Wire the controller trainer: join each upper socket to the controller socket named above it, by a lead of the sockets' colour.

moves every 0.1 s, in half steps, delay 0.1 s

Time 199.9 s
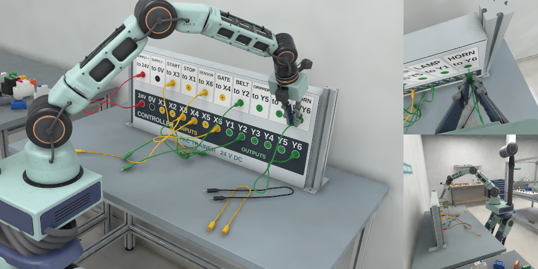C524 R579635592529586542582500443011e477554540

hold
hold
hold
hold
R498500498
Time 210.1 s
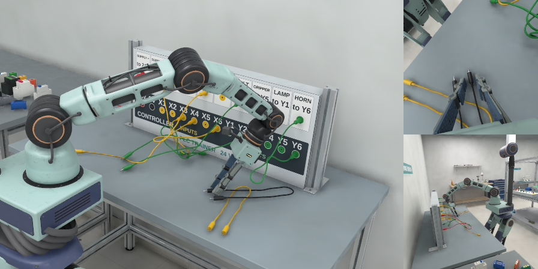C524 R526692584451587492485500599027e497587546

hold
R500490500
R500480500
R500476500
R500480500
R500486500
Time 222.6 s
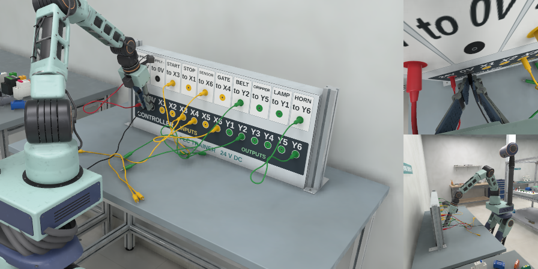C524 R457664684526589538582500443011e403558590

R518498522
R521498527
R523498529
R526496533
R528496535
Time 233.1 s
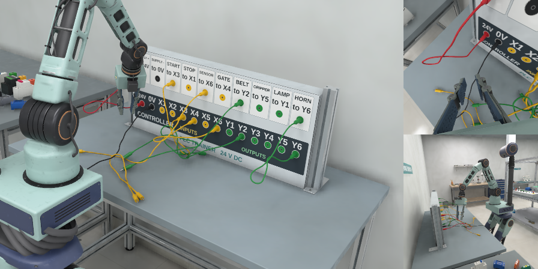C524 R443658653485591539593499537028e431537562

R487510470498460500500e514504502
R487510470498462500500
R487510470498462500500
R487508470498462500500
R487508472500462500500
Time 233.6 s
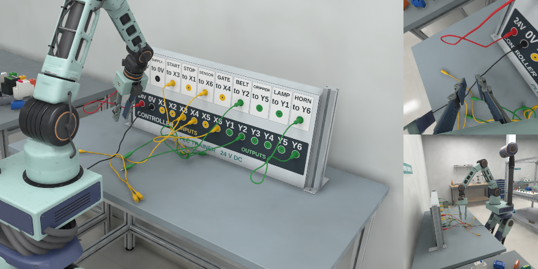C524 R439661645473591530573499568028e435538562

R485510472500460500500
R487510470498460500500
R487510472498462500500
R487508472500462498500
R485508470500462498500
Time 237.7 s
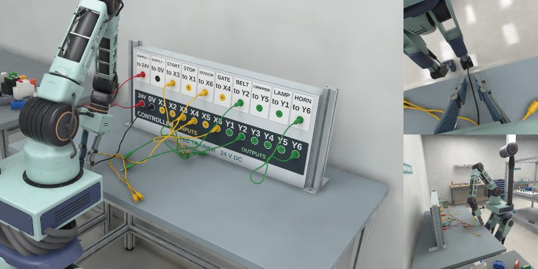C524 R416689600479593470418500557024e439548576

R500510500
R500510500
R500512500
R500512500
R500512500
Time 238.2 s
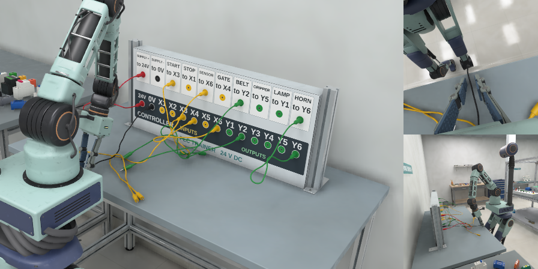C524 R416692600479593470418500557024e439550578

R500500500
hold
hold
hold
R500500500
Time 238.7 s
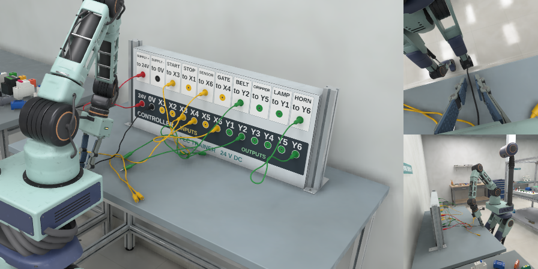C524 R416692601479593470418500557024e439550578

hold
R500500500500500500476
R500502500
hold
hold
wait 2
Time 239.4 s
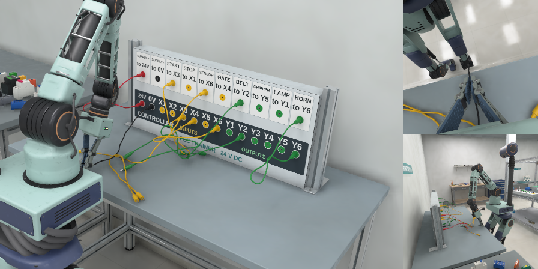C524 R416692601479593470418500557003e439551578

hold
hold
R500480502
R498456504500502500500
R495430507500508500500
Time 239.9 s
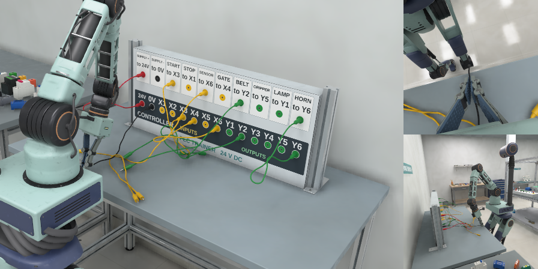C524 R416691601479593470418500557002e439550577

R493416511500514500500
R486410519500524500500
R481416524498534502500
R479432526498538502500
R479448528498538502500
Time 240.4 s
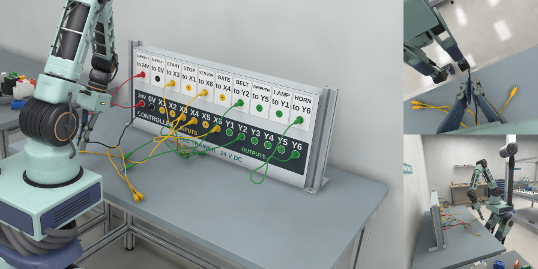C524 R413669605475594475430500571002e434539563

R477458528500538500500
R477466528500538500500
R477472528500540500500
R477476528500540502500
R477480528500540502500
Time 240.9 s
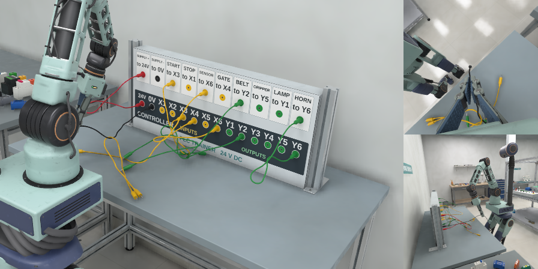C524 R407658612467593485459500591002e430535556

R475484527500540500500
R473488527500538500500
R473488527500538500500
R475490527502538500500
R473494527502540500500
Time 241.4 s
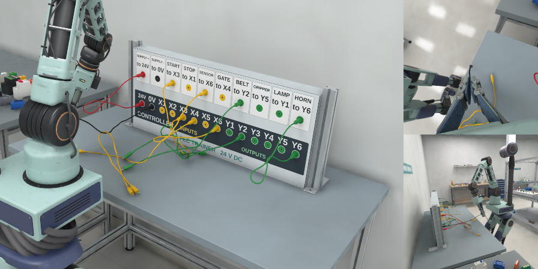C524 R400654619464593498495500600002e426533552

R471496529500540500500
R470496531500538500500
R468500531500538500500
R466502530500538500500
R469502529500536500500
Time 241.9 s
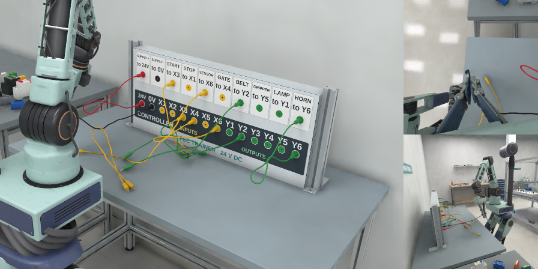C524 R392653627466593511531500595002e422532551

R473502525500530500500
R480504518502522500500
R486504513502514500500
R493502505500508500500
R498500502
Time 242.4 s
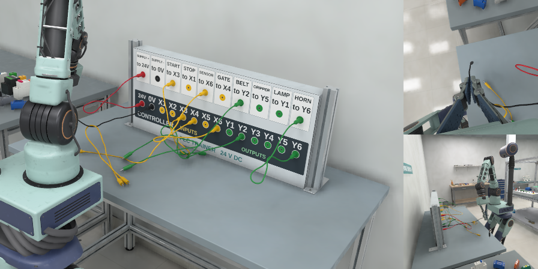C524 R386654633470593520553500585002e419532553

hold
hold
hold
hold
hold
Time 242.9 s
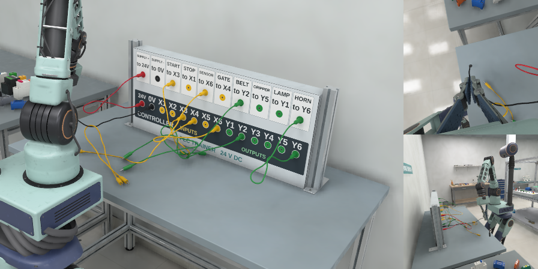C524 R385654633470593520554500584002e419532553

hold
hold
hold
hold
R504516498
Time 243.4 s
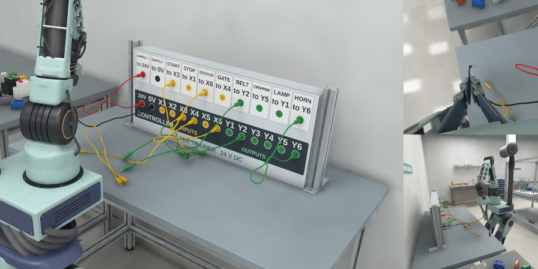C524 R385654633470593520554500584002e419532553

R509534495
R515554488
R524568483
R531572479
R535572476
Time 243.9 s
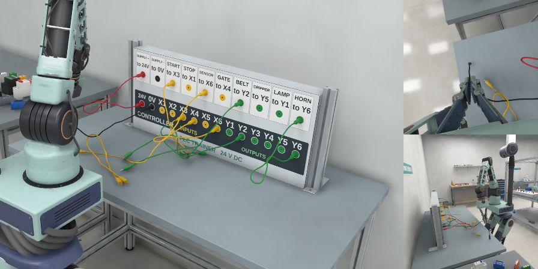C524 R389664631470593520554500584002e422535558

R539570474e536524538
R539568476e540526537
R533562480
R524554483
R515538488
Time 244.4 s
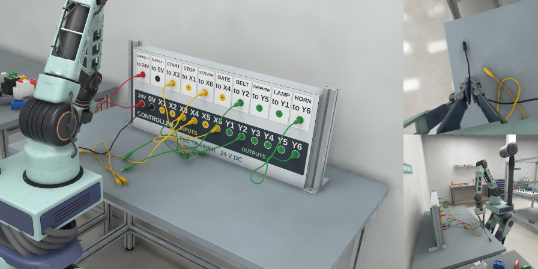C524 R398683625469593520554500584002e433542569

R509526491
R506512497
hold
hold
hold
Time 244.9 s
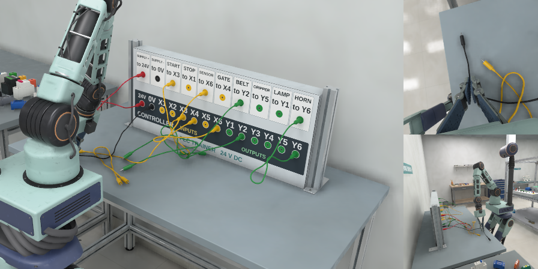C524 R401690623470593520554500584002e438546573

hold
hold
R500500500500500500525
hold
hold
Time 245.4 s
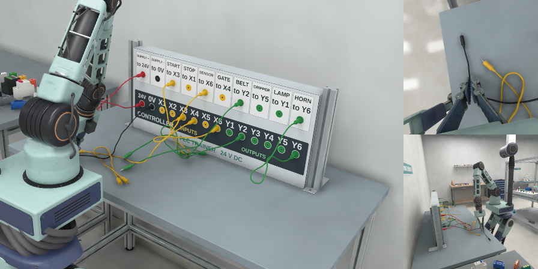C524 R401689623470593520554500584006e438546573

hold
hold
hold
R500492500
R500472500
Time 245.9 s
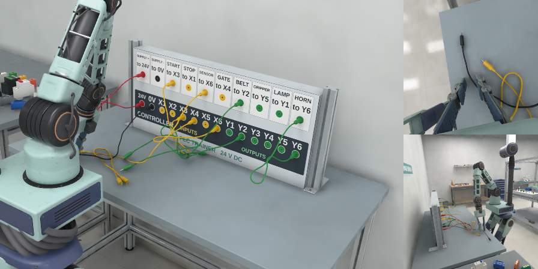C524 R401689623470593520554500584027e438546573

R487456507502500502500
R465450522505500509500
R443462540509500513500
R428484550510500515500
R424506550508500515500
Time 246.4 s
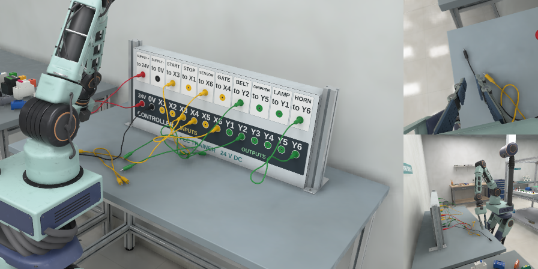C524 R392679629464590524554500584027e436542567

R435520543505500511500
R452528531503500506500
R472528517
R489522507
R498512504
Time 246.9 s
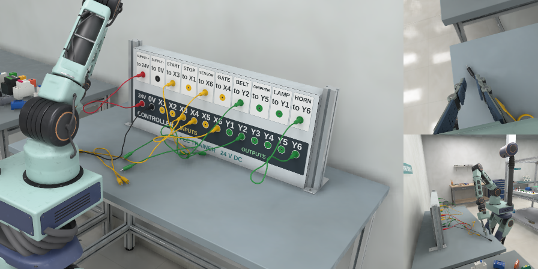C524 R379685637458587527554500584027e439551579

hold
R500500500
hold
hold
hold
R500482500500498500500
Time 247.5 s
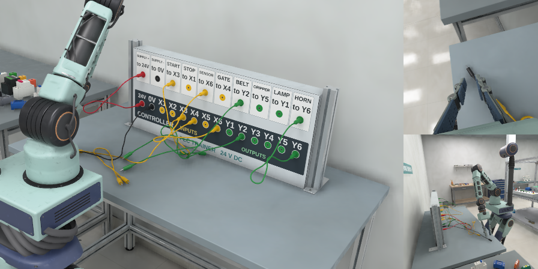C524 R379686638458587527554500584027e439552580

R500462502500494500500
R495454507500484500500
R490460513500474500500e471482489
R486484519500468500500e479502512
R482506520500468500500
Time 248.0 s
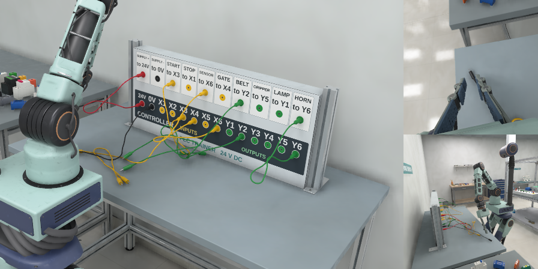C524 R378677639455587522544500590027e435547576

R484528516500472500500
R487540509502480500500
R492538503502490500500
R494528503
R496516502500500500500
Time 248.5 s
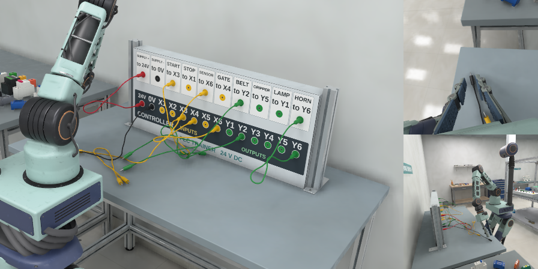C524 R374684642452587512524500597027e434555585

hold
hold
hold
R506512499
R510524497500498500500
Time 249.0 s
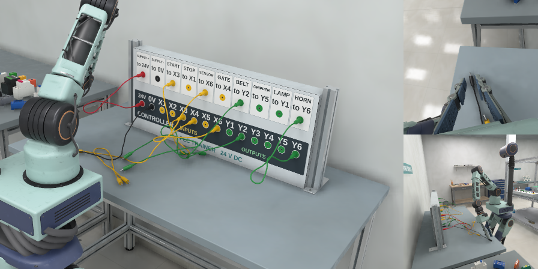C524 R374686643452587512524500597027e434556586

R508526497
R502520498
R500514500
R502510500
hold
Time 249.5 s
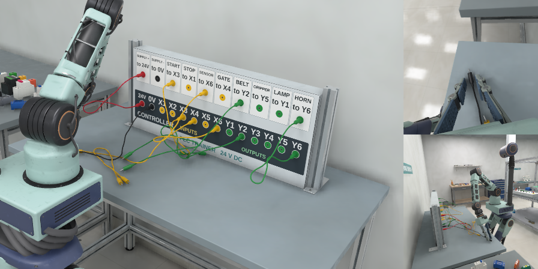C524 R375692642451587512523500597027e437560589

R500502500
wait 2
R498500502
R496498502
R496498502
R496500502
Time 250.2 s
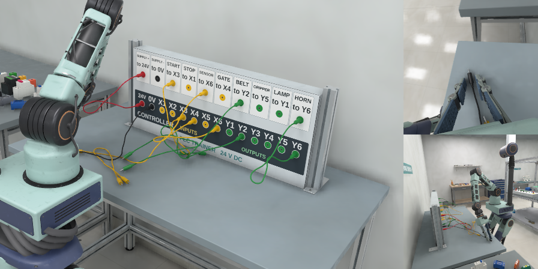C524 R374692642451587512523500597027e437561590

R498502502
hold
hold
R500500500500500500473
hold
hold
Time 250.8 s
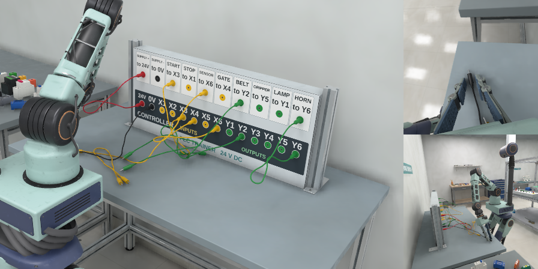C524 R374692643451587512523500597026e436561590

hold
hold
hold
hold
hold
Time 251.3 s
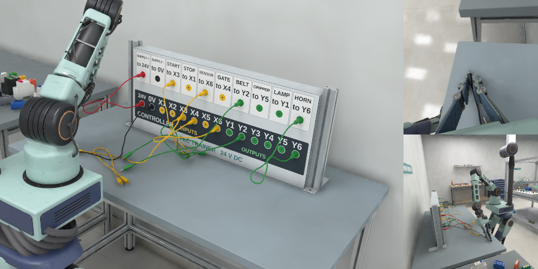C524 R374692643451587512523500597011e436561590

R500498500
R502478500
R508456499500502500500
R528440497500510500500
R549436495500520500500
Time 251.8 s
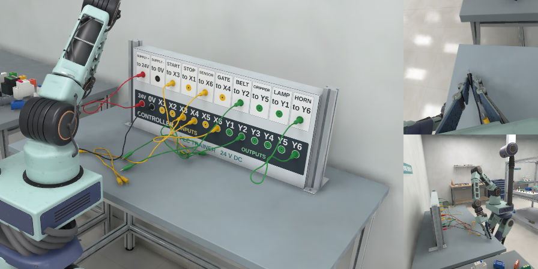C524 R375686643452587513525499597011e436557587

R559444495500530500500
R555458494498536500500e502456444
R555466496498538500500e498462447
R555468496500536500500e496466449
R557470496500538500500
